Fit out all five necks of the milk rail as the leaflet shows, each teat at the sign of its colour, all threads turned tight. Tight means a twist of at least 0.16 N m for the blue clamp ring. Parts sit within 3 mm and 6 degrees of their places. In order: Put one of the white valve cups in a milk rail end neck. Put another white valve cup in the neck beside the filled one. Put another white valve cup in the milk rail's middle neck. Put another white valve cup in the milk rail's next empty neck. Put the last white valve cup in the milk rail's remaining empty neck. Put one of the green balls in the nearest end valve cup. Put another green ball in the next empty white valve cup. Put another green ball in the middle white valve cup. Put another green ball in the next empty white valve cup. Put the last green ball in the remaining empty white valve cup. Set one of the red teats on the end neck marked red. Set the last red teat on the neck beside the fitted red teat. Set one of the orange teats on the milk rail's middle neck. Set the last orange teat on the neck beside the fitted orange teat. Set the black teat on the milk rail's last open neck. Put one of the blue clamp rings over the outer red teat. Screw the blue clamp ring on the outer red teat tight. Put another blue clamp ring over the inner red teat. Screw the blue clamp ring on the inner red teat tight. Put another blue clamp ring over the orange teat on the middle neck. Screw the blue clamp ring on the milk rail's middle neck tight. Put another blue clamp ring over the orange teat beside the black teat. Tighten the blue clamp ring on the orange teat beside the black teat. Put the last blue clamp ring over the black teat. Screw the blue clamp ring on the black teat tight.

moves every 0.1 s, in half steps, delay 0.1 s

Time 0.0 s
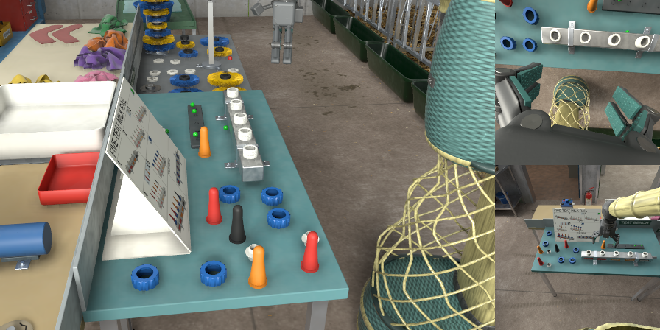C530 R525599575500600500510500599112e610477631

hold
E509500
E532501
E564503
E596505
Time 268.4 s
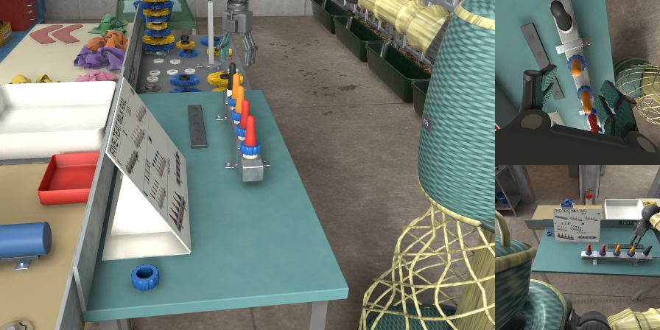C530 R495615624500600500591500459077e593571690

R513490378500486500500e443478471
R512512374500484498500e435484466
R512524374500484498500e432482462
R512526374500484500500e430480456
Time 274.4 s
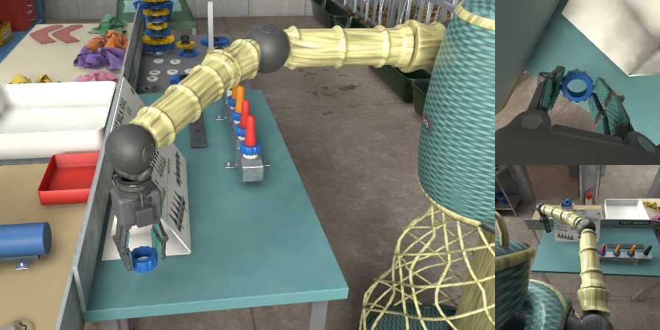C530 R451652443499600500586501551054e513580546

R504374520500480498500e504436522
R505378528500476498500e505438528
R508382541500472500500e504440542
R511392557502468500500e503446554
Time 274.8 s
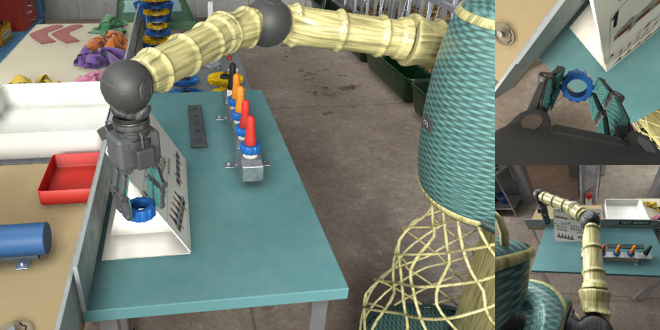C530 R452624448500600499577501564054e514566553

R513416579502464498500e503458580
R517444597500460498500e501470602
R519476613500460498500e501488616
R521498623502460498500e506502628
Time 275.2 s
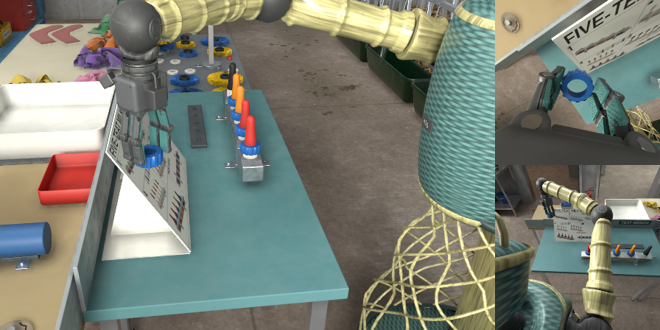C530 R455608467499600500555501583054e515559575

R524508626502458498500e510510628
R524510626500458498500e518510629
R524508626500458498500e524514624
R524508626502458498500e529514618
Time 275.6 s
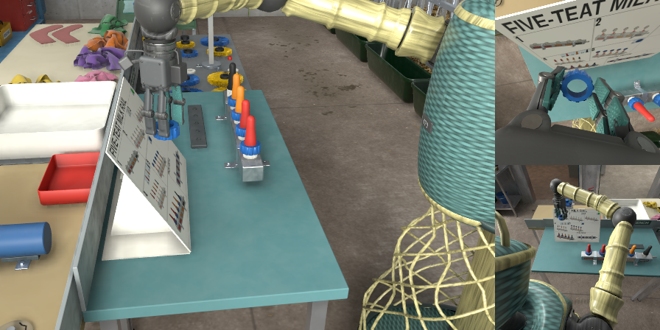C530 R460609494499600499526501596054e519561603

R522510627502460498500e535516615
R522510627502460500500e538520611
R524510626502458500500e544520608
R524508626502458498500e550518604
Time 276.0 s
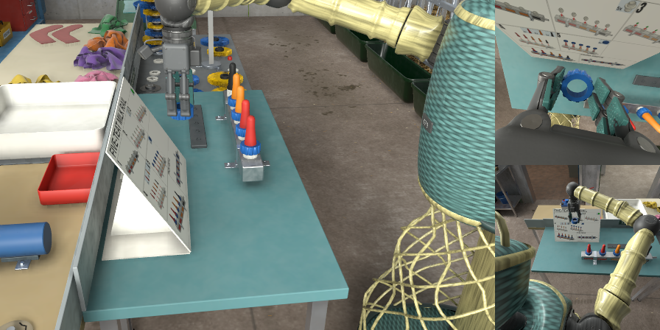C530 R465610522499600500495500600054e527565629

R524508624500460498500e556518601
R524510626500458498500e562520601
R524508626502458500500e563520593
R524508624502460500500e566522588
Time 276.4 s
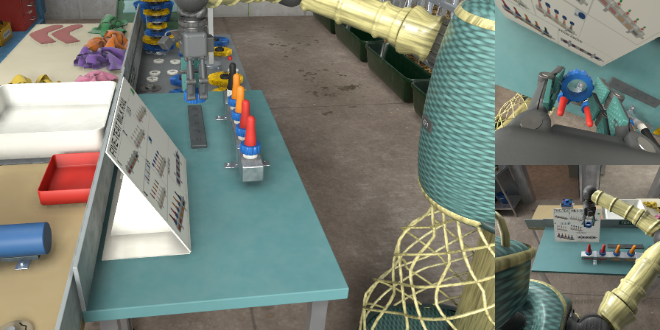C530 R471611550499600499463500593054e541569651

R524508624502460498500e570522584
R524508626502458498500e574520580
R522508625502458500500e575520573
R522506625500460500500e579522571
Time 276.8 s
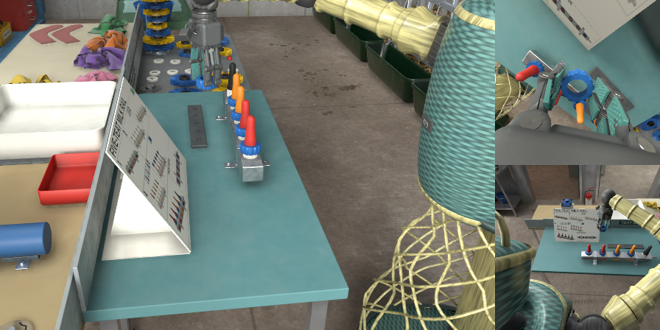C530 R476613581500600500433500574054e557574669

R524506624500460500500e578520563
R523506622502460500500e580518559
R523506622502462500500e577516551
R523504622502466500500e574514545
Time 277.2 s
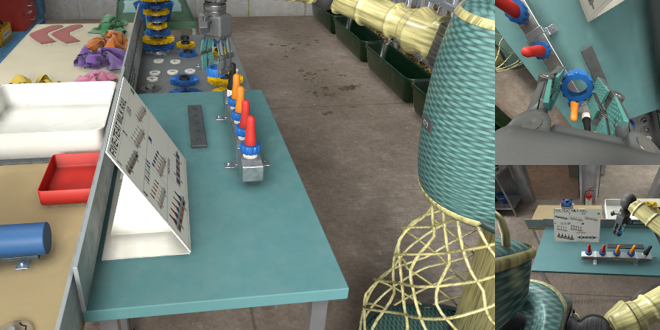C530 R481615606500600499416500554054e575578682

R523506622502470500500e574516541
R523506622500472500500e574516537
R523506622500478500500e576516535
R523506620502482500500e567512528
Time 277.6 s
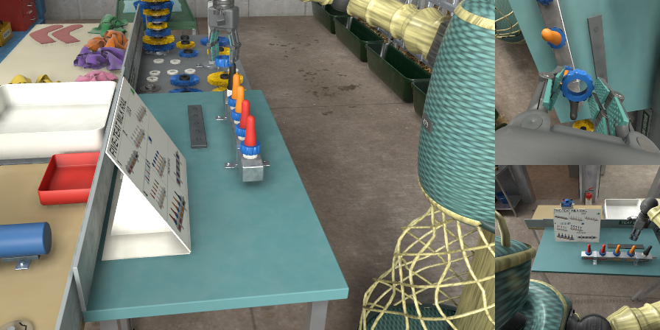C530 R486616634500600499406500533054e592582691

R522510606502486500500e554514521
R516514589502490500500
R511516557502494500500
R507516530
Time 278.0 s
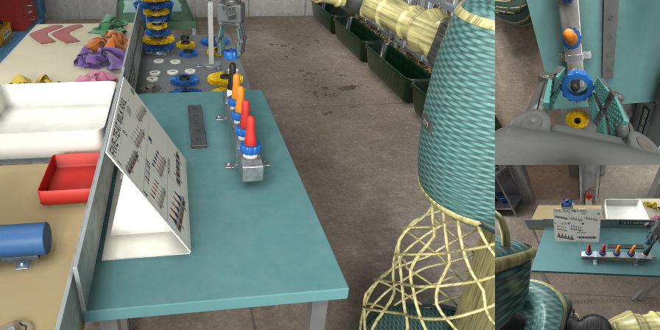C530 R490619656500600499403500524054e602584695

R503512512
R500504502
hold
hold
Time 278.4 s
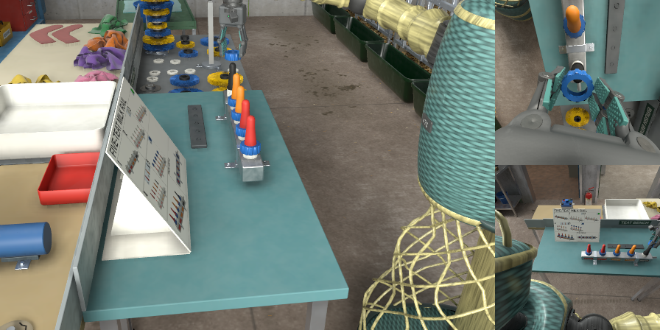C530 R491621659500600500403500524054e604584695

hold
R500500498500498500500
hold
hold
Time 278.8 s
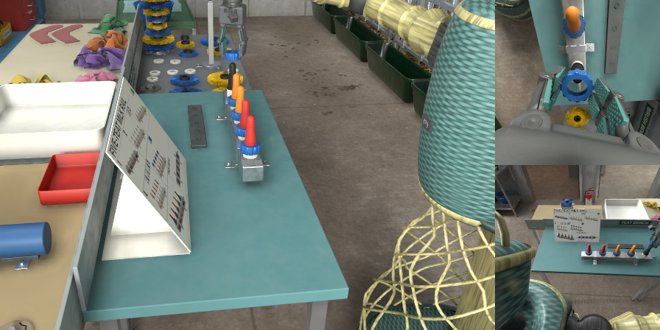C530 R491622659500600500403500523054e604585695

R502498498
hold
hold
hold
hold
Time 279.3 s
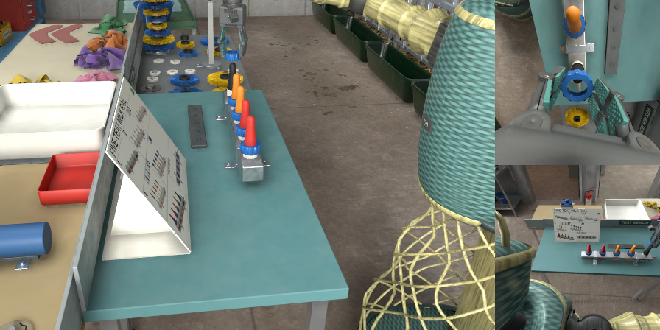C530 R491622659500600500403500523054e604585695

R500498496
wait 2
R502498498
hold
R500504500500494500500
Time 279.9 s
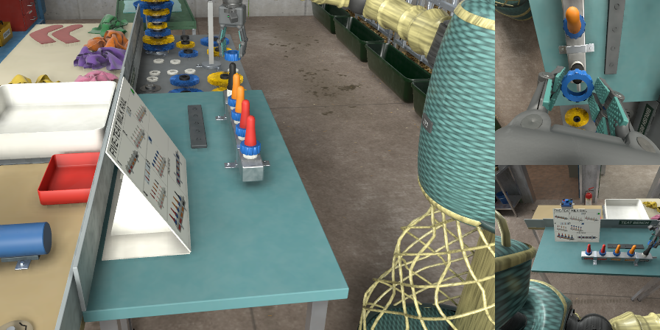C530 R491621659500600500403500523054e604585695

R500516500500484500500
R500534500500466500500
R500554500500444500500
R500566500500432502500
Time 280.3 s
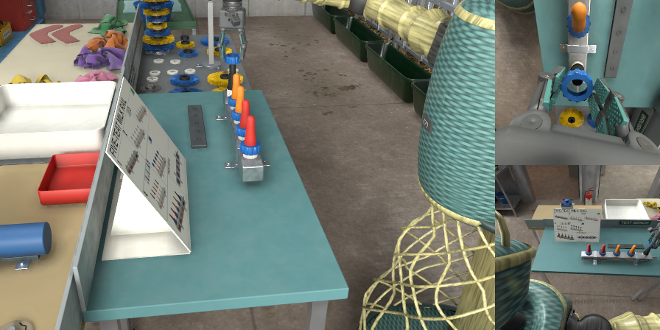C530 R491627659500600500400500503054e604586695

R502570498500428502500
R502562498500428500500e502516502
R500550500500426500500e504514502
R500538500500426500500e504510502
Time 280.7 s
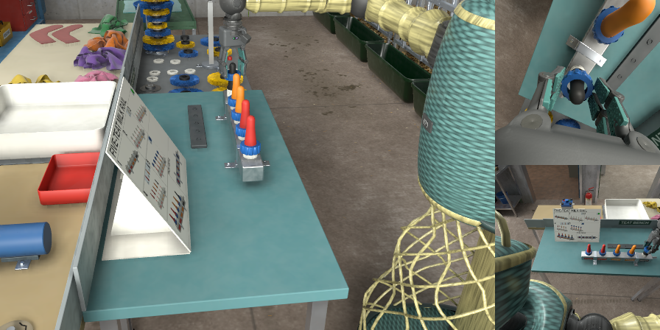C530 R491642659500600500414500450054e605589696

R502526498500430502500e504508502
R502518498500444500500
R500510498500462500500
R500506498500478500500
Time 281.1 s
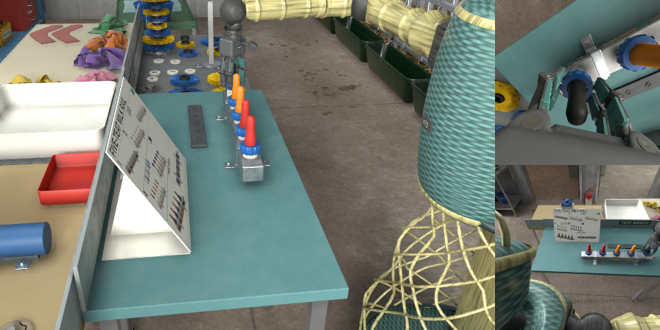C530 R491648659500600500446500416054e605590696

hold
hold
hold
hold
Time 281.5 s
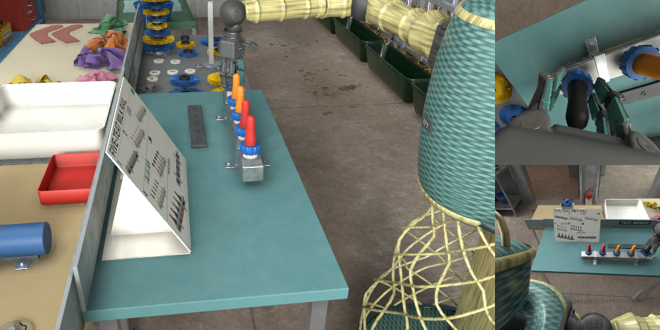C530 R491648659500600500452500412053e605590696

R500502500
R500504500500506500500
R500502498500540500500
R500502500502578500500
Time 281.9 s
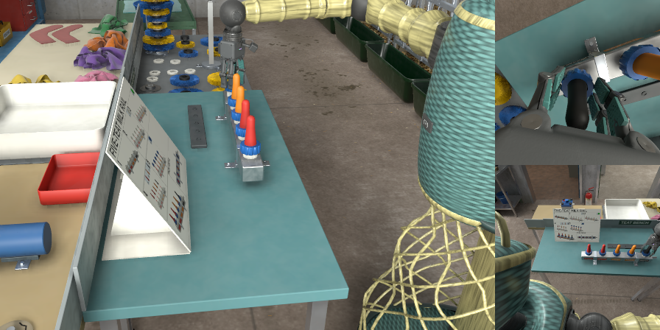C530 R491649659500600500446500416054e605590696

R500502500502594500500
R500500500500598500500e500506502
R500500500500600500500
R500500500502600500500
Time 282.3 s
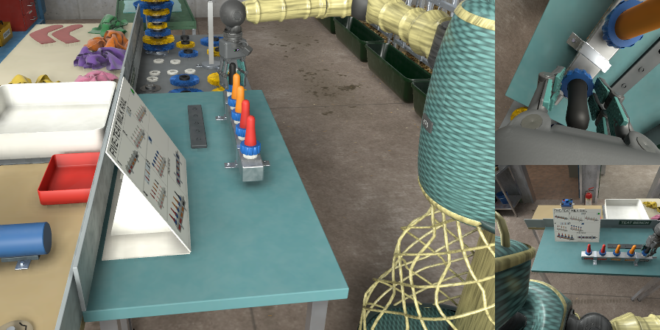C530 R491649659500600500404500472053e605590696

R500500500502598500500
R500500500500598500500
R500500500500598500500
R500500500500598500500e498504500
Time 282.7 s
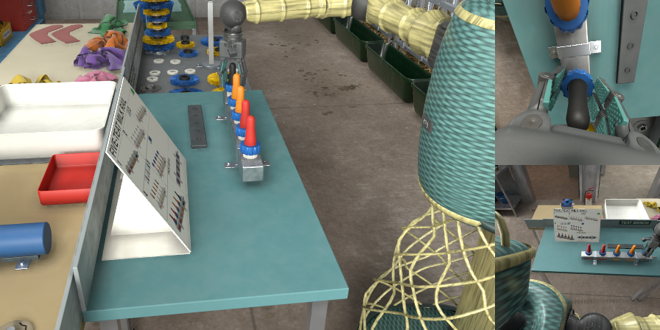C530 R491649659500600500416500554053e605589696

R500500500500598500500
R500500500500600500500
R500500500500598500500
R500500500500598500500e498504500
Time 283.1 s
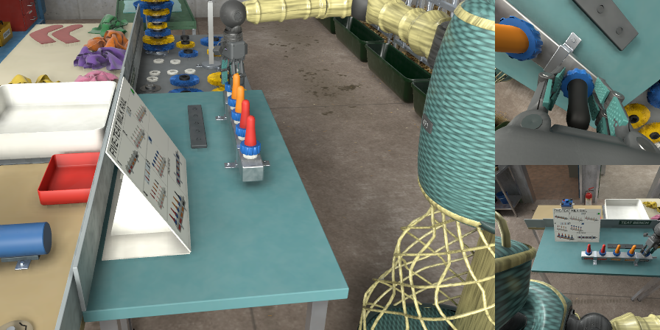C530 R491649659500600500467500594053e605589696

R500500500500600500500
R500500500500600500500
R500500498500598500500
R500500498500598500500e498502500
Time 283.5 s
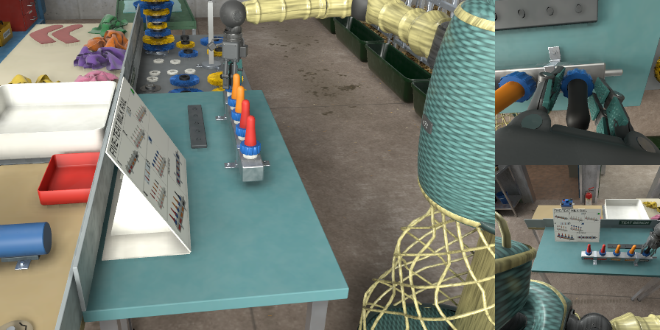C530 R491649659500600500541500591053e605589696

R500500500500600500500
R500500500500598500500
R500500500500598500500
R500500498500600500500e500504502
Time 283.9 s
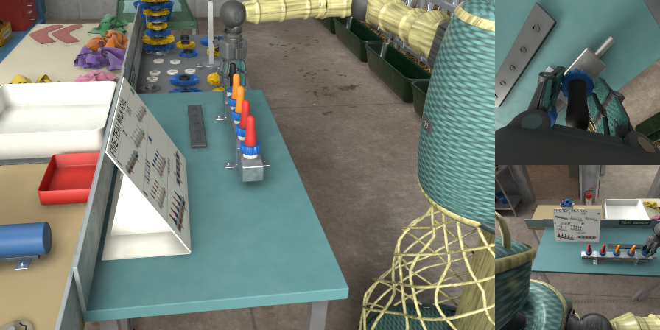C530 R491649659500600500596500529053e605589696

R500500498500600500500
R500500498500598500500
R500500498500596500500
R500500498500590500510
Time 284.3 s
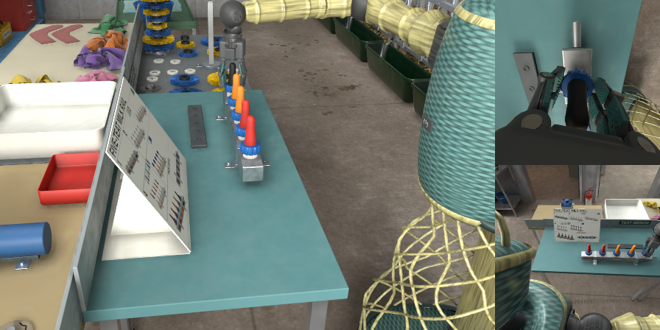C530 R491649659500600500593500464053e605589696

R500498498500556500500e502504502
R500498500500514500500
R500500500500462500500
R500498498500420500500
